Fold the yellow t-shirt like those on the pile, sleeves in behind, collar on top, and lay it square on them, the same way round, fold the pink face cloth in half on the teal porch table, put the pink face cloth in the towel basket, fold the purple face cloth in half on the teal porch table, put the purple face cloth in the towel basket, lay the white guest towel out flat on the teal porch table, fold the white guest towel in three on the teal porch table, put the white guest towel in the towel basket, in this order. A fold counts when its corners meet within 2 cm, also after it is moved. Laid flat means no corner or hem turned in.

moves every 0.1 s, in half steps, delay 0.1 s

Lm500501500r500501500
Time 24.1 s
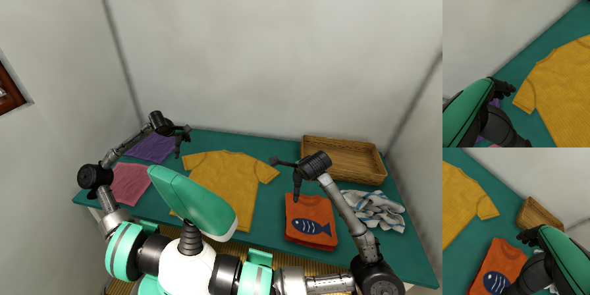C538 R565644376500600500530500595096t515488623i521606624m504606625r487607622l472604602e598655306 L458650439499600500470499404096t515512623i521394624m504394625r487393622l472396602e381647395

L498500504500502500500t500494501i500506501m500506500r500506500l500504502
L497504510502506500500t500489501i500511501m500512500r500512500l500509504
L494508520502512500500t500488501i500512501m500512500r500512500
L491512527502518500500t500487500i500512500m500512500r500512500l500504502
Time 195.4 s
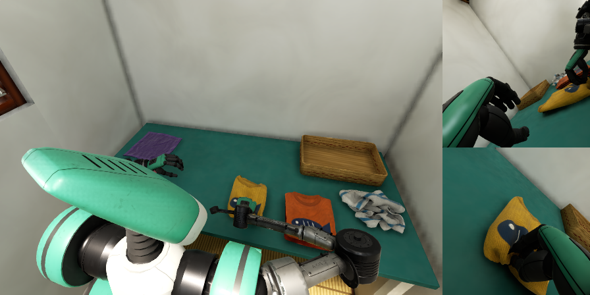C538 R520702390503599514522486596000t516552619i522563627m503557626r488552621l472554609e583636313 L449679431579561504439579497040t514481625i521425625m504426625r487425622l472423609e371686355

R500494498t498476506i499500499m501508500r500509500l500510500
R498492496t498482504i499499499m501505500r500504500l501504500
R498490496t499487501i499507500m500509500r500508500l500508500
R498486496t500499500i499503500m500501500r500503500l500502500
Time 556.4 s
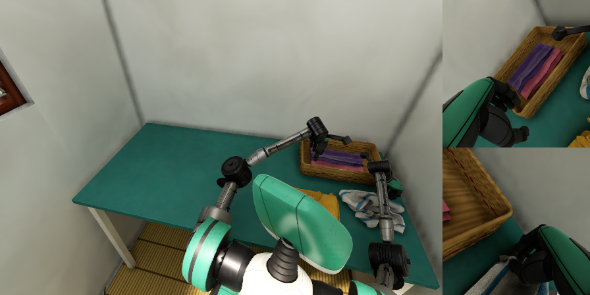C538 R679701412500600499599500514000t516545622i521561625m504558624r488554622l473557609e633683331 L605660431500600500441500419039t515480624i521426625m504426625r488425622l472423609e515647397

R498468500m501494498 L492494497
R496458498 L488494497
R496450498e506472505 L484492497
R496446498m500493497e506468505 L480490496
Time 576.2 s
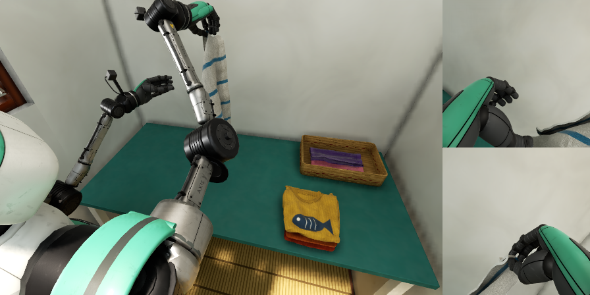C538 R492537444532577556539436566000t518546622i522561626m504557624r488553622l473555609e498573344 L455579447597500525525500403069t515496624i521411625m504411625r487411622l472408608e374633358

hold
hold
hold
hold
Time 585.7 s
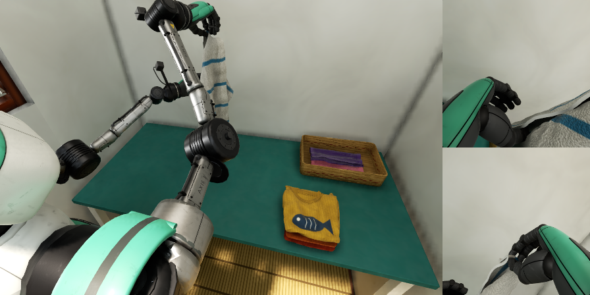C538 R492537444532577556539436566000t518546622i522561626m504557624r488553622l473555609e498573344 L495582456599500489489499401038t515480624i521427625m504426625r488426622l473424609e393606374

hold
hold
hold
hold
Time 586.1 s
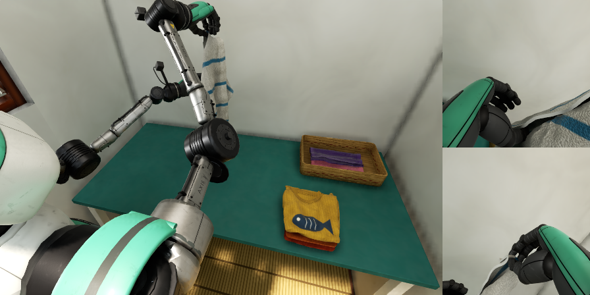C538 R492537444532577556539436566000t518546622i522561626m504557624r488553622l473555609e498573344 L495582456599500489489499401038t515480624i521427625m504426625r488426622l473424609e393606374

hold
hold
hold
hold
hold
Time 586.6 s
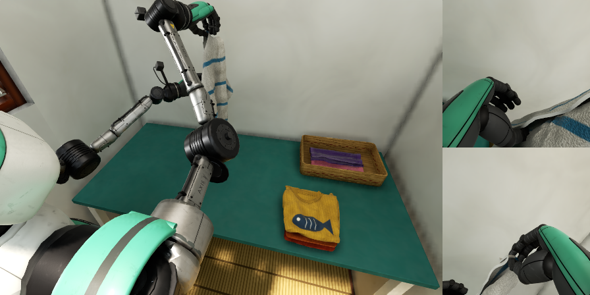C538 R492537444532577556539436566000t518546622i522561626m504557624r488553622l473555609e498573344 L495582456599500489489499401038t515480624i521427625m504426625r488426622l473424609e393606374

hold
hold
hold
hold
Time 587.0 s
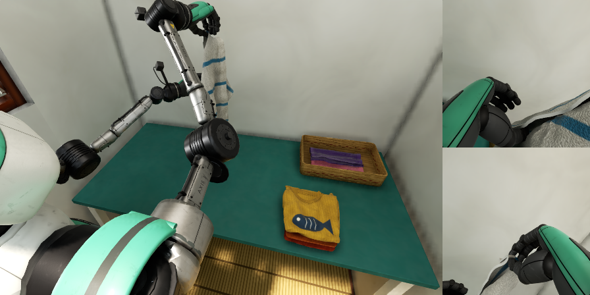C538 R492537444532577556539436566000t518546622i522561626m504557624r488553622l473555609e498573344 L495582456599500489489499401038t515480624i521427625m504426625r488426622l473424609e393606374

hold
hold
hold
hold
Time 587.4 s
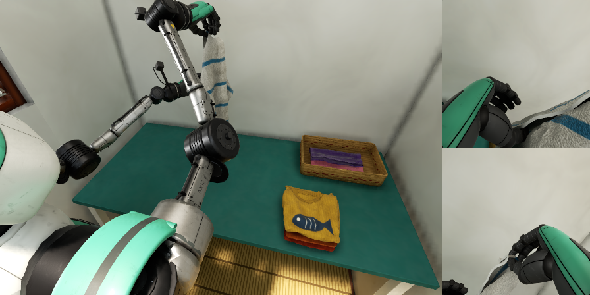C538 R492537444532577556539436566000t518546622i522561626m504557624r488553622l473555609e498573344 L495582456599500489489499401038t515480624i521427625m504426625r488426622l473424609e393606374

hold
L500498498t500497500i500502500m500503500r500503500l500503500
L500498496t500495500i500503500m500502500r500506500l500506500
L500500496t500499500i500502500m500502500r500502500l500501500
L500500496t500497500i500505500m500505500r500505500l500504500
L500500496t500497500l500503500
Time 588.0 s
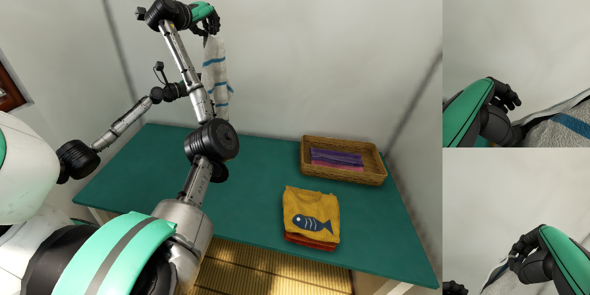C538 R492537444532577556539436566000t518546622i522561626m504557624r488553622l473555609e498573344 L495581455599500489489499401033t515477624i521429625m504429625r488430622l472428609e392606373

L500500496i500505500m500505500r500505500l500505500
L500498496t500497500i500504500m500505500r500504500l500504500
L501498494t500497500i500505500m500505500r500505500l500506500
Lt500497500i500505500m500504500l500504500
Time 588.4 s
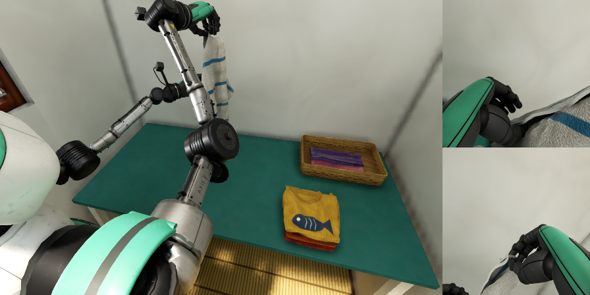C538 R492537444532577556539436566000t518546622i522561626m504557624r488553622l473555609e498573344 L495581454599500490490499401023t515473624i521435625m504436625r488435622l472433609e392607373

L498498496t500496500i500505500m500505500r500505500l500505500
L498498496t500496500i500505500m500505500r500505500l500506500
Lt500496500i500505500m500505500r500505500l500506500
Lt499496500i500505500m500505500r500505500l500506500
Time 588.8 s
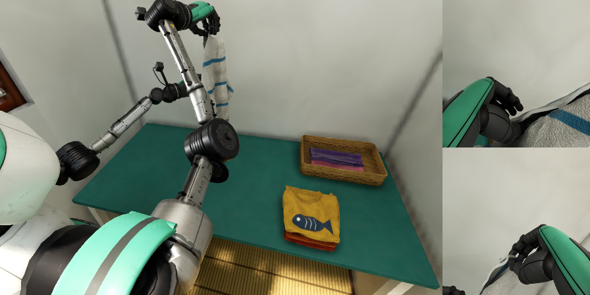C538 R492537444532577556539436566000t518546622i522561626m504557624r488553622l473555609e498573344 L495581453599500490490499401012t516469624i521442625m504442625r488442622l472440610e392608373

Lt499496500i500505500m500505500r500505500l500506500
Lt500496500i500506500m500505500r500505500l500506500
Lt500496501i500506500m500506500r500506500l501506500
Lt500495500i500506499m500506500r500506500
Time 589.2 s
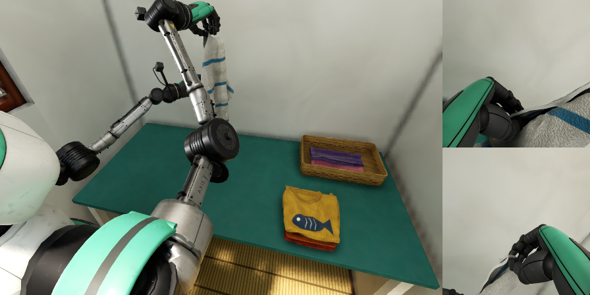C538 R492537444532577556539436566000t518546622i522561626m504557624r488553622l473555609e498573344 L495581453599500489489499401002t515465624i521447626m504448626r488448622l472448610e392608373

Lt500494500m500505500
Lt500493499i500505498
Lt501485495i499509496m501504497
Lt503474490i498515494m501508496
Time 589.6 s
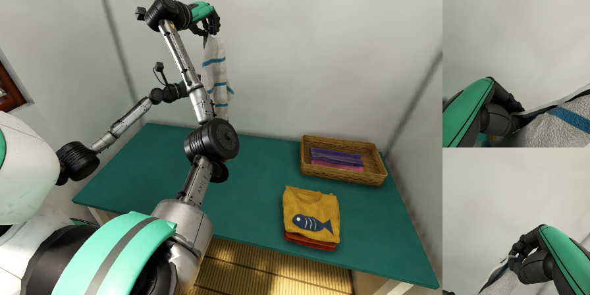C538 R492537444532577556539436566000t518546622i522561626m504557624r488553622l473555609e498573344 L495581453599500489489499401000t515464626i522449626m504451627r488453622l473451610e392608373

Lt504467485i497520491m501510494
hold
hold
hold
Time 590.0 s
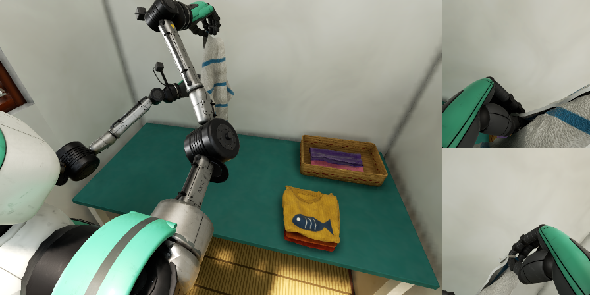C538 R492537444532577556539436566000t518546622i522561626m504557624r488553622l473555609e498573344 L495581453599500489489499401000t515462625i522450626m502453625r488453622l473451610e392608373

hold
hold
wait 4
R502502498500496500500 L494500499502500502500
R506504499502494500500t500518492 L486498503506500505500t503470486i497518492m502507496
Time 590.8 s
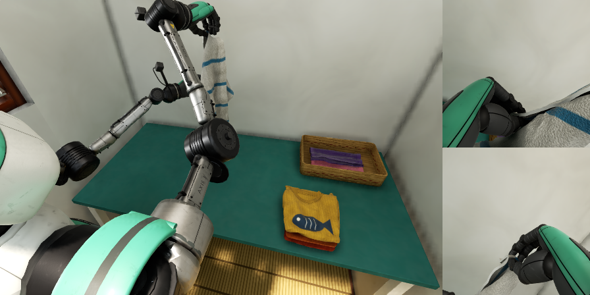C538 R492537444532577556538436566000t518546622i522561626m504557624r488553622l473555609e498573344 L495581453599501489489500401000t515462625i522450626m502453625r488453622l473451610e391608373

R510508499502490500500t500517492i498483494m500494498 L477498506507500507500t503471487i497517492
R514512497502486500500t500516492i498484494r500499500 L471496507509500509500
R518516496504482500500e544528484 L465496509513502511500t503472488i498517493
R520520496506478501500t500516493e554526479 L461494510517502514500
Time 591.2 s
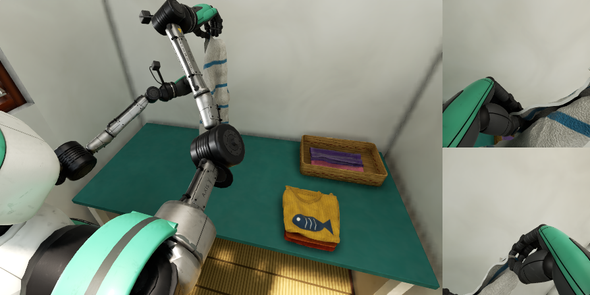C538 R495539444526576560533435568000t518545622i522562626m504556625r488553622l473555609e504578342 L490581455599507490489505401000t515462625i521449626m502453625r488453622l473451610e387607375

R520526496504476500500 L457494512519502516500m502506497
R520530498504474500500 L457494510520502518500t503473488i497516493
R520530498506472501500t500515493e532550479 L457492510520502520500i496515493
R520534498506470499500e530552477 L459492510522502520500t503473489
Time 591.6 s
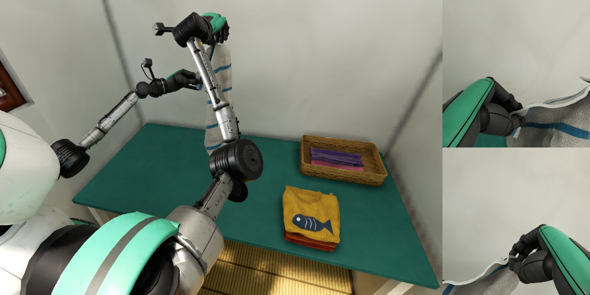C538 R499545444515573566520432571000t518546622i522562626m504556625r488553622l473555609e514587338 L481581457597521490486518402000t515462625i521450626m503453625r488453622l473451610e380606376

R520536498506472499500 L463490507522502520500
R520538498506474501500 L468488503522502520500i494514494
R518538498506474501500 L470484503522502520500m502507496
R516542497504476500500 L472482501522502520500
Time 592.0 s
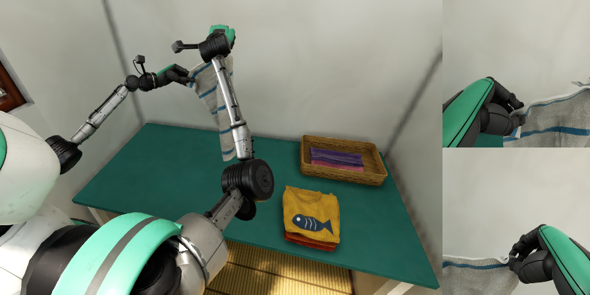C538 R503554444500570572503428570000t518546622i522562626m504556625r488553622l473555609e520596332 L472579459592539494481532407000t515460625i525451625m503452626r488453622l473451610e375603378

R514542497504478500500 L474478502522502520500
R512542497504478500500 L476474502522502520500
R512542499504478500500 L480474498522502520500e481474506
R510544499504478500500 L484474497522502518500e483472509
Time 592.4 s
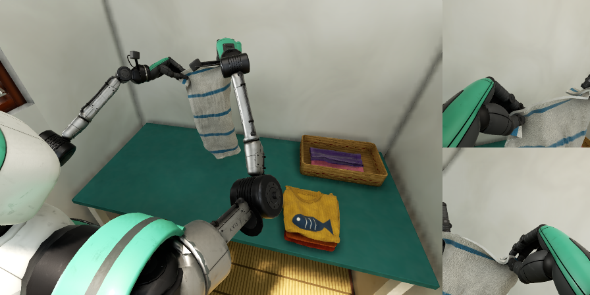C538 R505563444488567573492426567000t519546622i522562626m504556625r488553622l473555609e523602327 L467575459585553501473544414000t515460625i525451625m503452626r488453622l473451610e371598379

R508544501504478500500 L488474497522502520500e491474505
R506542501504478500500 L494474495522502520500e497476506
R504540502506482501500 L499472494522502520500
R498542504504484500500 L501474494522502520500
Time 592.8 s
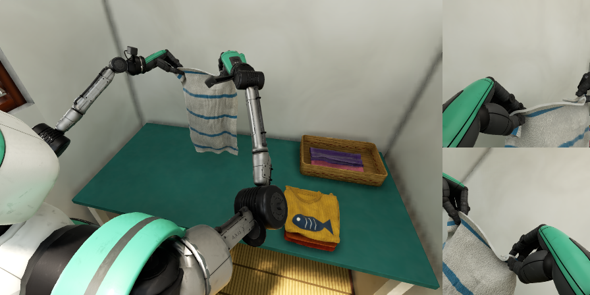C538 R506571444478565572483424563000t519546622i522562626m504556625r488553622l473555609e525606324 L465571459577563508466552421000t515460625i525451625m503452626r488453622l473451610e370593380

R493540505504482500500 L501470494524502520500
R489540505504482500500 L503472494524502520500
R485542507502484500500 L505472492522502520500
R483540509502484500500 L505470492522502520500
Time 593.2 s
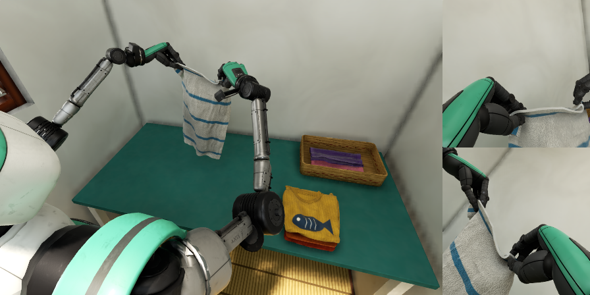C538 R504581445467563571475422558000t519545622i522562626m504556625r488553622l473555609e522610325 L466565458566573520455559433000t515460625i525450625m503452626r488453622l473451610e371587381

R483536507502486500500 L505476492518502518500
R485530507502488498500 L507478495515502513500
R489522505502492498500 L507480495513502509500
R492516503500494500500 L505486494509502507500
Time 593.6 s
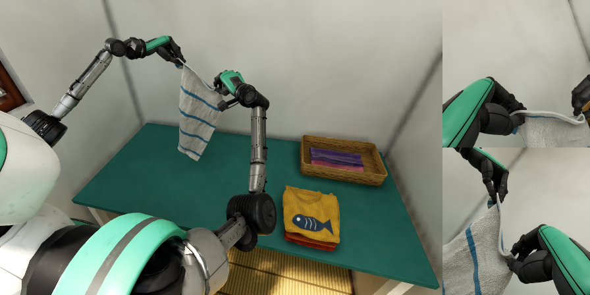C538 R500587447462561569471421554000t519545622i522563626m504555625r488553622l473555609e519611327 L467561457558577528448561440000t515460625i525450626m503452626r488453622l473451610e373583381

R496512502 L500490496
hold
hold
hold
